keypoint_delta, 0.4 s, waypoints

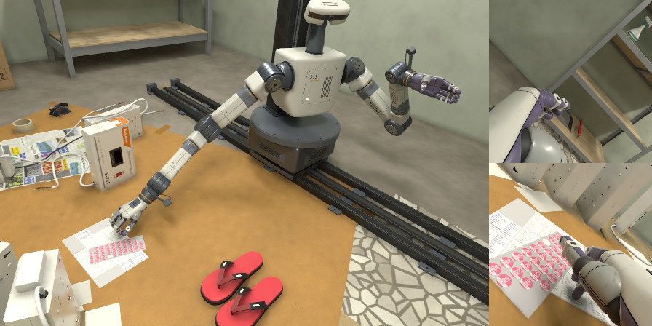R -384 950 915, -21 96 -20, -70 -29 -65, 0, tips 65 95 80, 23 80 105, 4 69 126, -13 78 106, -32 68 91. L 723 373 1108, -17 7 -98, -98 4 17, 96, tips 15 12 123, 21 -106 124, 4 -106 125, -13 -107 122, -28 -104 102. Base. Camera 962, 4 55 84, 100 -7 0

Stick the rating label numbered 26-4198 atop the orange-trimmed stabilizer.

R516488483499500497499500497t499501500i500500500m500496499r500500500l500500500 L499500499501500501501499501 B500500500
